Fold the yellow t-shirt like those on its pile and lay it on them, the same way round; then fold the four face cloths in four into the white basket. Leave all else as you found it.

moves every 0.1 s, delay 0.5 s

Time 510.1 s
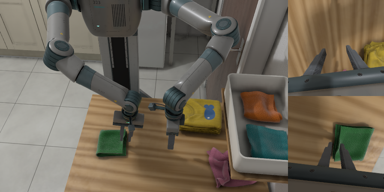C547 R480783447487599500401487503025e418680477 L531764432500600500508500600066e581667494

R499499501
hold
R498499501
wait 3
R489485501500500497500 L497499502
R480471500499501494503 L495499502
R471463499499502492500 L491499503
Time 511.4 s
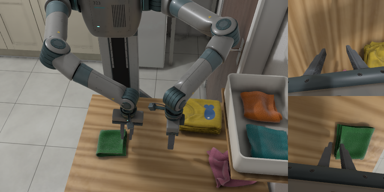C547 R480779447491600501400491503025e415678477 L531764432500600500508500600066e581668494

R464487498499479501500e469492504 L475501508
R463488498499478501500e468493505 L470501508500499498500e476497486
R461489497499478501503e469495505 L467502509500499498503
R461491497499478501500e468497506 L463502510500499498500
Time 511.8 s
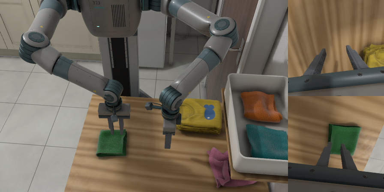C547 R470768446500600499400500501029e398670476 L527764433500600500508500600066e580667493

R461492497498478501500e468497507 L462502511500499498500
R462493497498478501500e468497508 L461503511500499498500
R462494497498478501500e470498508 L462504511500499498500
R462496497499478501500e469500509 L462505510500499498500
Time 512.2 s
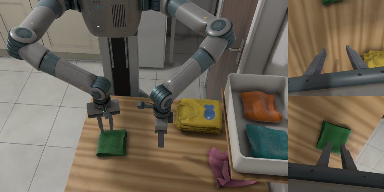C547 R459764445500600498402499478029e387666477 L519765435502600500507500600067e576667491

R463497497499478501503e471501509 L464505510499499498500
R463498498499477501500e470503510 L465506509
R464498498499477501500e472503510 L466506509500499498500
R464499498499477502500e474502510 L467508509
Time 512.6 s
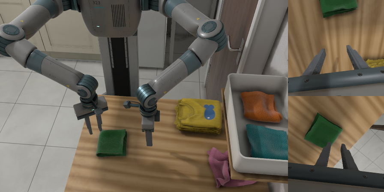C547 R447762443500600496411498454032e376664480 L507766437505600500506500600069e567665486

R465499497498477502500e476501510 L467509509
R464500497498477502500 L467511509500500499500
R465500498498477502500 L467512509499500499500
R465500498499477502500 L468514509499500498500
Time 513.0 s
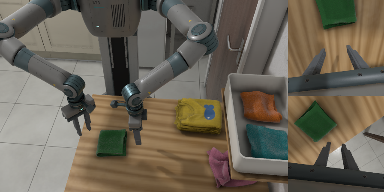C547 R435761442500600495425496433035e366664483 L495768440507600499505501600069e558666482

R465500498499477502500 L468515509500499498503
R465500498499477502500 L468517508
R465501498498477502500e478502513 L467517508500499499500
R466501498498477503500 L468518508
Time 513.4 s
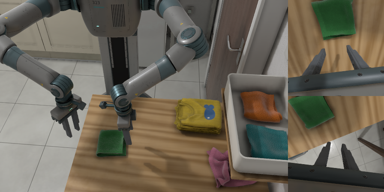C547 R423761440500600493445494417035e356664487 L484771442509600500504500600069e548667479

R468502498498479503500 L470517508499500499500
R477501500499485502500 L479512506
L488507504
hold
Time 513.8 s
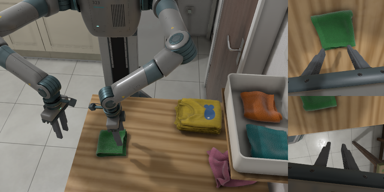C547 R412761439500600492469492405035e347665491 L474777445511599500503500600072e538671476

L500500501
hold
hold
hold
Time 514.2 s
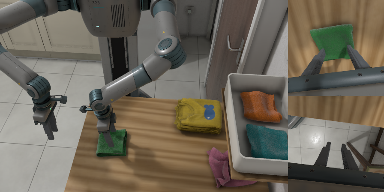C547 R402762438499599490490490401035e341665495 L465782447512599500503500600072e528676475

hold
R502499501
hold
hold
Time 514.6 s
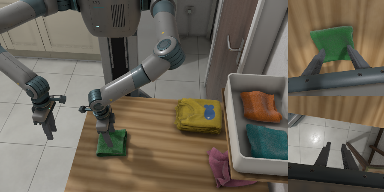C547 R401762438499599490491490401035e340665496 L464783447512599499503500600072e527677475

R502498501
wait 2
L501505501e497503500
R501499501 L502510501
L502515502
L501517502
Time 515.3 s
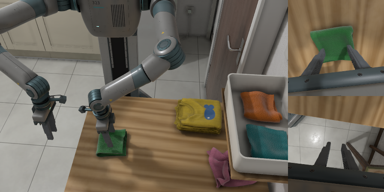C547 R402762438499599490491490401035e340665496 L464783447512599499503500600072e527677475

L501518502
L501516501
L501511501
hold
hold
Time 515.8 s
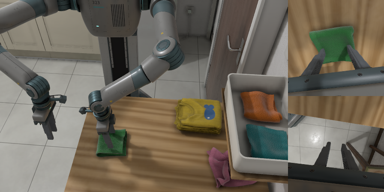C547 R402762438499599490491490401035e340665496 L464785447512599499503500600072e526678475

R501499500500499500500 L501504501500500500490
hold
L502504502500500500497
hold
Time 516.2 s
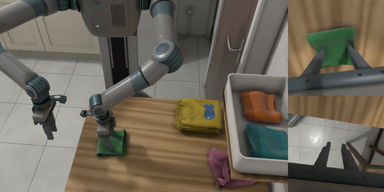C547 R402762438499599490491490401035e340665496 L464790447512599499503500600072e526682475

L502503502500500500490
hold
hold
hold
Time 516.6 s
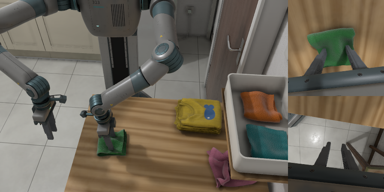C547 R402762438499599490492490401035e340665495 L464790447512599499503500600063e526682475

L501504502500500500490
hold
hold
hold
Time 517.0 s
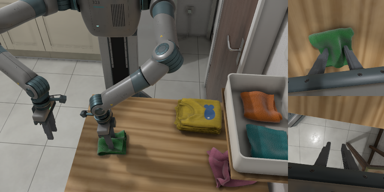C547 R402762438500599490492490401035e340665496 L464790447512599499503501600051e526682475

L501503502501500500490
hold
L502504501500500500497
hold
L502504502500500500490
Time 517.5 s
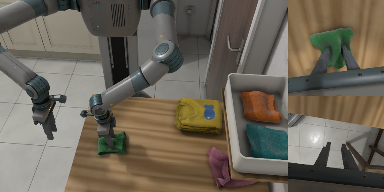C547 R402762438500599490492490401035e340665496 L464790447512599499503501600042e526682475

hold
hold
hold
L501504502500500500490
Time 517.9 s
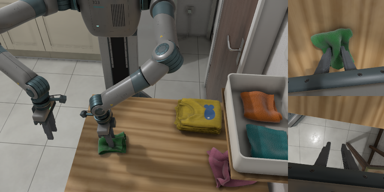C547 R402762438500599490492490401035e340665496 L464790447512599499503500600031e526682475

L501504502500500500490
L501504502500500500490
hold
L502505502500500499491
L502505502500500499491
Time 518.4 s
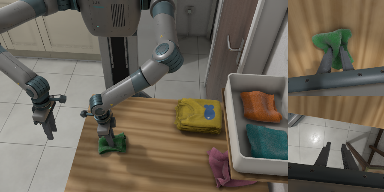C547 R402762438500599490492490401035e340665496 L464790447512599499503501600020e526682475

L502505502500501500491
hold
hold
L502504502501500500500
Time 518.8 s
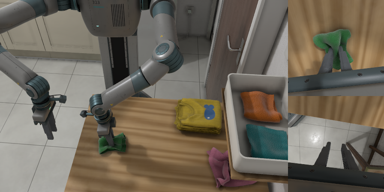C547 R402762438500599490492490401035e340665496 L464790447512599499502501600018e526682475

hold
hold
hold
L502496502
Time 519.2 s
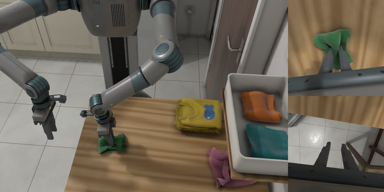C547 R402762438500599490492490401035e340665496 L464790447512599499503501600018e526682475

Re501502499 L502487502e499491500
L502478502
L502470502
L503464501
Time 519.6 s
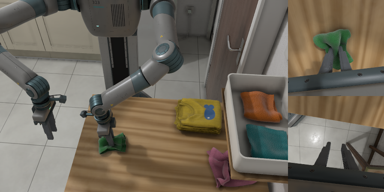C547 R402762438500599490492490401035e340665496 L464790447512599500503500600018e526682475

L505459500
L507455498e509473502
L509453497e510471503
L511451496e511470504
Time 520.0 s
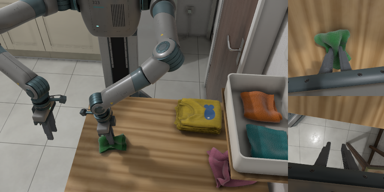C547 R402762438500600490492490401035e340665496 L464786447512599500503500600017e526680475

L513452496500499500500
L515453496500494500500
L517454495500487500500
L519455494500482501500
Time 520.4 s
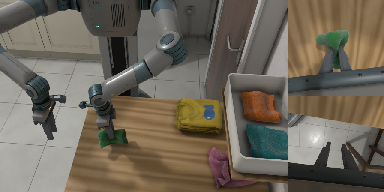C547 R402762438500599490492490401035e340665496 L466773446512599500503500600017e530672475

L521456493500479501500e518476508
L524457493500478502500
L526457492500478502500
L528458492500478502500
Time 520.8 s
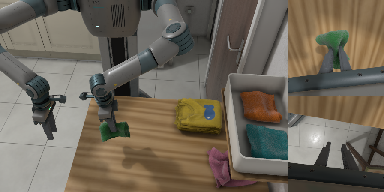C547 R402762438500599490492490401035e340665496 L470758445512599500499500600017e534662477

L531458491500478501500
L533458491500478501500e522481512
L536459490500478501500e522481513
L538459489500478501500e522482513
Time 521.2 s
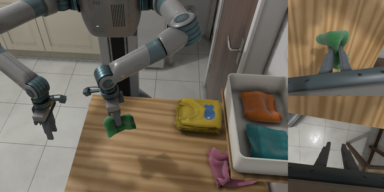C547 R402762438500599490492490401035e340665496 L476744442510599502478500597017e541653479

L540460489500478501500e523485513
L542460488500477501500e523486514
L544461487500477501500e522488514
L546461487500478502500e521489514
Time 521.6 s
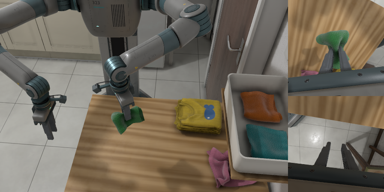C547 R402762438500600490492490401035e340665496 L486730439507600504455499589017e549647483

L546463487500479501500e519490513
R500499501 L534474492500485501500
L519485496500491500500
hold
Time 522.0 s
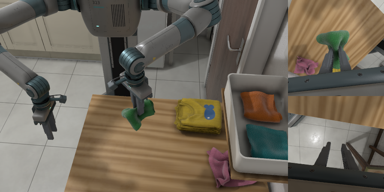C547 R402762438500599490492490401035e340665496 L499718435504600506435498576017e558641488

hold
L500499501
L500499501500498500500
hold
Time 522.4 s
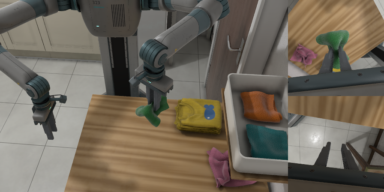C547 R402762438499599490492490401035e340665496 L512707431501600506421497562017e565637493

hold
hold
hold
L513487499499496499500
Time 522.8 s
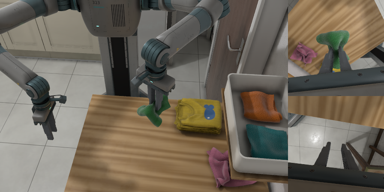C547 R402762438499600490492490401035e340665496 L513706431501600507420497560017e566636494

L527474497498493498500
L539464495497491497500
L543462496497491497500e510486513
L544463496497491496500e509486514
L545465497497491496500e509487513
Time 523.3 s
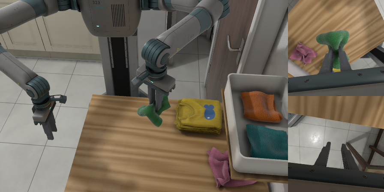C547 R402762438499599490492490401035e340665496 L513706431501600507420497560017e565636494

L545467497497491496500e509489513
L546469498497491496500e510491513
L548472498497490496500e509492512
L548473499497490496500
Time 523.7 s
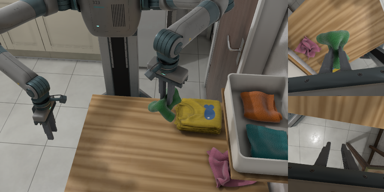C547 R402762438499599490492490401035e340665496 L525696430503600504415500553017e569633497

L549475500497490496500
L550476501498490496500
L551478502498490496500
L552479503498490496500e507496508
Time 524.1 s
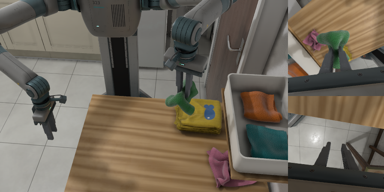C547 R402762438499599490492490401035e340665496 L539686428506600502411505545017e573629503

L552482504498490496500e507497508
L552486505499490497500e506498506
L553491505499490497500
L554495504500491498500
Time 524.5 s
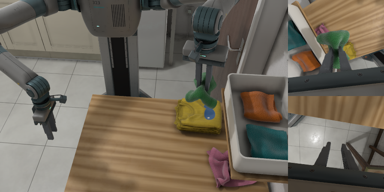C547 R402762438499599490492490401035e340665496 L555678428510600500407509536017e577627507

L556498504500491499500
L557500503501492499500
L556500504501492499500e500509495
L553500505500492499500e499507494
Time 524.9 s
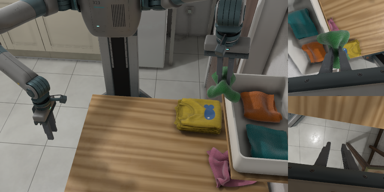C547 R402762438499599490492490401035e340666496 L572673429513599500404513526017e581626510

L546500507500492499500
L539501508500492499500
L530508511503494499500
L524516513505496500500
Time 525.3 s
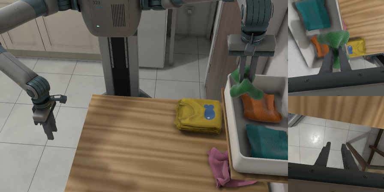C547 R402762438499599490492490401035e340665496 L591672430513599502402513518017e584628512

L518526514507497501500
L513533514507498502500
L508536512505498502500
L504533509503498502500
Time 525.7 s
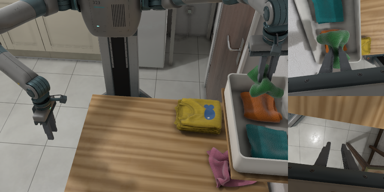C547 R402762438499599490492490401035e340665496 L606673432513599504401513510017e585630511

L501523506501499502500e506510500
hold
L498503503
hold
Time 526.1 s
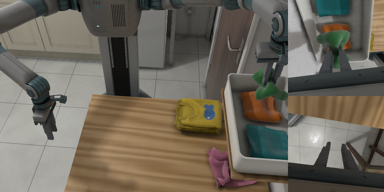C547 R402762438499599490492490401035e340665496 L612682436512599511401511509017e587635510

hold
hold
hold
hold
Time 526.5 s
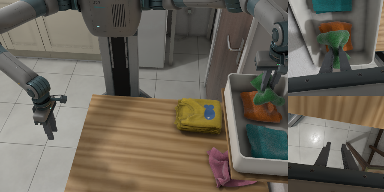C547 R402762438499599490492490401035e340665496 L613689437510599513401509509017e591639512

L498498502
hold
L497498502
L498498502
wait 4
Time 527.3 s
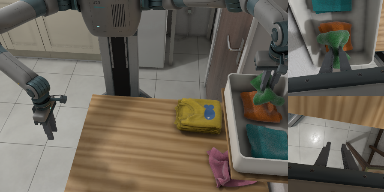C547 R402762438499599490492490401035e340665496 L613689437510599513401509509017e591638512

hold
L498503503
L498507503
L499510503500499501500
L499510502
L499509501
L498508499
L498507497
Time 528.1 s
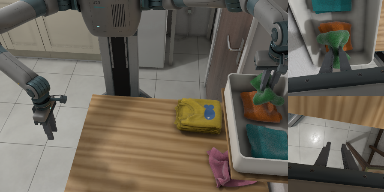C547 R402762438499599490492490401035e340665496 L613689437510599513401509509017e591638512

L498506496499499501500
L498505494
L498505494
L498505494
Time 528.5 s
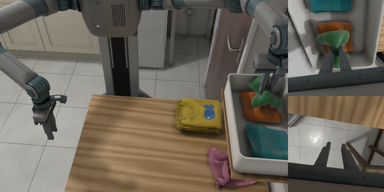C547 R402762438499599490492490401035e340665496 L613693438509599513401508509017e593640513

L498506495499499501500
L498505495
L498505495
L498505495
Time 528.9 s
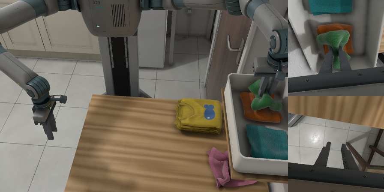C547 R402762438499599490492490401035e340665496 L612695436509599513401508509017e592642511

L497505495
L498503497
hold
hold
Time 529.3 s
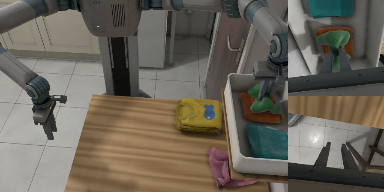C547 R402762438499599490492490401035e340665496 L612698433508599512401507509017e591643509

hold
L500494504
L500488505500499499500
L502484506500499498500
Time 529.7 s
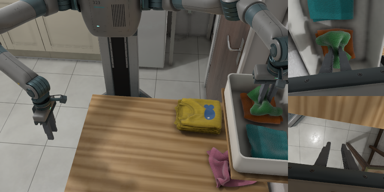C547 R402762438499599490492490401035e340665496 L612700431508599512401507509017e589644507

L502483507500499497500
L503484508500499497500
L504486508500499497500
L505487508501499497500
L505488507501499497500
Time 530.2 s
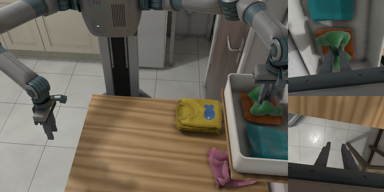C547 R402762438499599490492490401035e340665496 L612699432508599512401507509017e589644507

L504491505500499497500
hold
hold
hold
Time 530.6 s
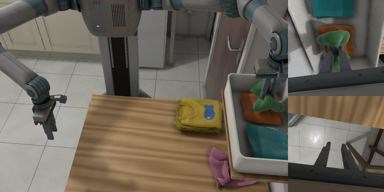C547 R402762438499599490492490401035e340665496 L613694433512599512401511509017e590642509

hold
hold
L498501502
L498504502
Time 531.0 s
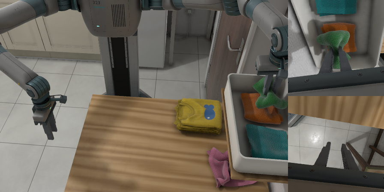C547 R402762438499599490492490401035e340665496 L615691435514598512401513509017e590640509

L498506502e497501497
L497506502
L496505501
L495504501
L494504501
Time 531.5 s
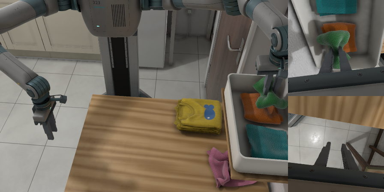C547 R402762438499599490492490401035e340665496 L615691435514598512401513509017e590640510

L493504501
L492503500499499501500
L491502500
hold
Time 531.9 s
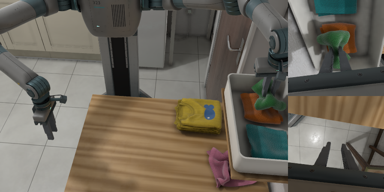C547 R402762438499599490492490401035e340666496 L615694435514598512401513509017e590640510

L495500501
hold
hold
hold
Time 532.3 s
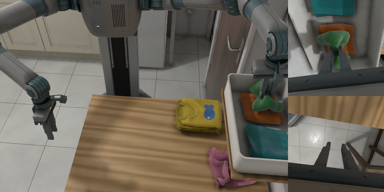C547 R402762438499599490492490401035e340666496 L613695434514598512401513508017e591641510

hold
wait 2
L499501500500499501500
L498503498
L498505497499500502500
